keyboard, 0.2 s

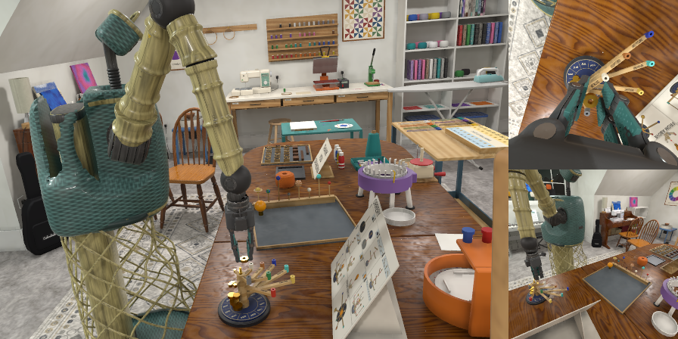R -80 618 1080, 1 100 0, 99 -1 11, 25. Base. Camera 1560, -2 32 95, 100 8 0

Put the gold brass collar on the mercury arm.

> a3 s4 x25
